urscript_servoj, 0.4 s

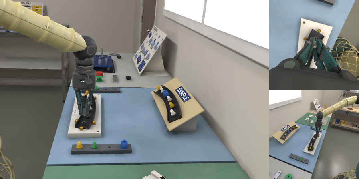R joints 125 27 49 102 -61 -64 -51, 740 -90 948, 0 0 -100, -95 -30 0, 10. Torso joints 572. Camera 1125 -988 1391, -20 92 -35, 97 23 6
servoj([2.1860, 0.4786, 0.8519, 1.7818, -1.0724, -1.1218, -0.8892])
rq_move(232)
set_torso([0.572])

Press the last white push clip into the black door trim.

servoj([2.1658, 0.4884, 0.8392, 1.7838, -1.0970, -1.1042, -0.8908])
rq_move(240)
